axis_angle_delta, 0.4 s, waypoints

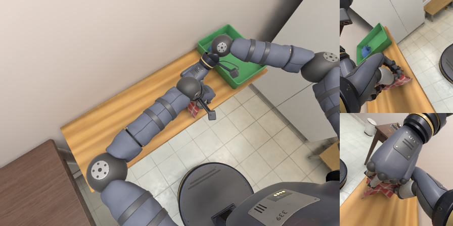R 559 -35 96, -2 14 -99, -11 98 14, 0, tips 15 39 124, 23 54 125, 4 52 124, -10 43 56, -22 41 51. L 484 -44 95, -1 14 -99, -11 98 14, 0, tips 16 -43 123, 23 -51 125, 6 -54 125, -10 -43 55, -22 -42 50. Base. Camera 303 192 751, 31 -16 -94, -48 -88 -1

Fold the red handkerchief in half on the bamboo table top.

right position: 0.7 -6.3 -4.4; rotation: 1.00 0.06 0.03 4.4; thumb: 0.3 2.6 -1.2; index: -0.2 -1.2 -0.5; middle: 0.1 -1.0 -0.5; ring: 0.0 0.0 0.0; little: 0.0 0.0 0.0
left position: 0.8 -6.3 -4.3; rotation: 0.98 0.20 0.00 4.9; thumb: 0.0 -1.0 -0.4; index: -0.1 0.5 -0.2; middle: 0.0 0.8 -0.4; ring: 0.0 0.1 0.1; little: 0.0 0.0 0.0
base: 0.0 0.0 0.0
